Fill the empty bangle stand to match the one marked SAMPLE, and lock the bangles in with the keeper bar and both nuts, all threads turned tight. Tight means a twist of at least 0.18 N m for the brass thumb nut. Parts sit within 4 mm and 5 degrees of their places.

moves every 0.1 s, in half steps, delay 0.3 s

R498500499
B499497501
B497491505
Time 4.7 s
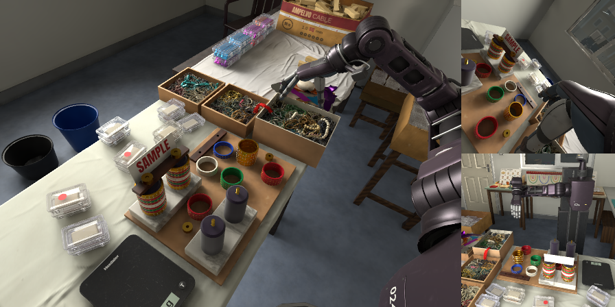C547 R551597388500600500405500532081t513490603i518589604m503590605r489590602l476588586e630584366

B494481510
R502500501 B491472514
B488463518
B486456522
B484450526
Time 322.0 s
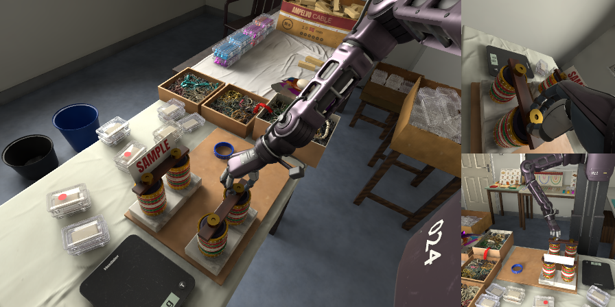C547 R514630341500600499401500487021t511522604i521553605m502558605r492536547l482535543e572534366

Ri499507500r500500503l500499503
Rr500500503
Rr500500503l501500501
Rr500500502l500500501
Rr500500502l500500501
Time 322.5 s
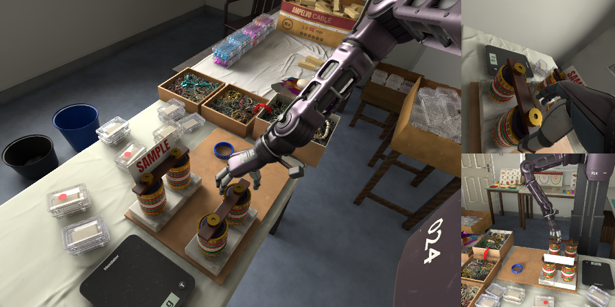C547 R513630342500600500401500488070t512498605i520582605m504580606r492534552l482533546e572534366

Rl500500501
R501490498l501500502
R501464498
R501438494e528462503
R508418479e548458499
R517412461e561464493
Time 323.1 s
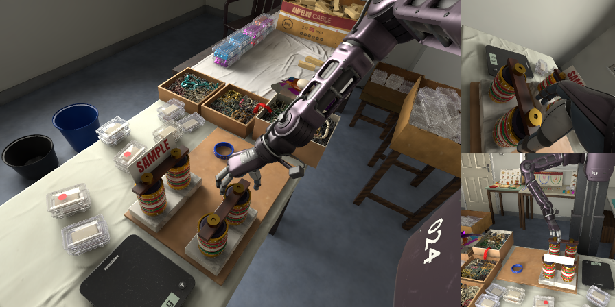C547 R514629342500600499401500487071t512497604i520581606m505580606r492534556l482533549e573533366

R524422449e562478486
R526434446501500498500e552484487
R521452454e534488490
R512468470e519490495
R504486486
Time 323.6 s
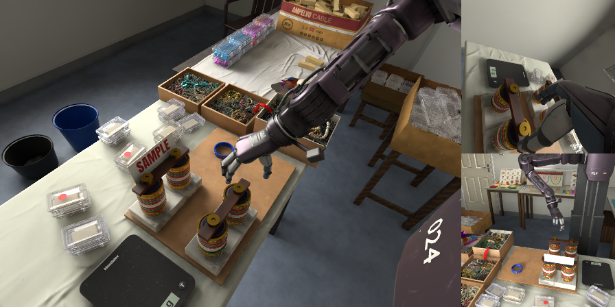C547 R517610335500600500401500488070t512497604i520580606m505580606r492534556l482533550e585524365

R499496495
hold
hold
hold
hold
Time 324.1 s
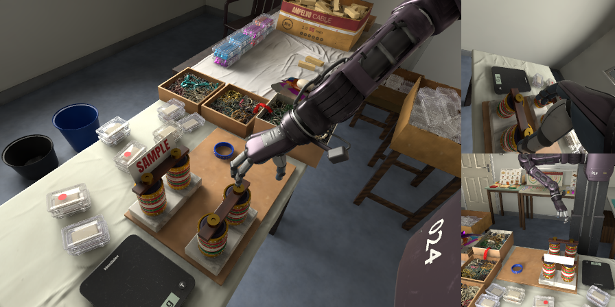C547 R520602329500600500401500488070t512497604i520580606m505580606r492534556l482533550e589522364

hold
hold
hold
hold
hold
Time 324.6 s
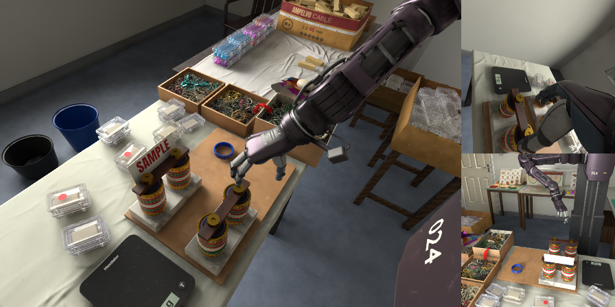C547 R520602328500600500401500488070t512497604i520580606m505580606r492534556l482533550e589522364

hold
hold
hold
hold
hold
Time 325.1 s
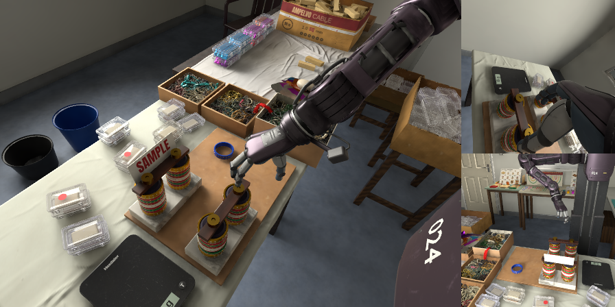C547 R520602328500600500401500488070t512497604i520580606m505580606r492534556l482533550e589522364

done
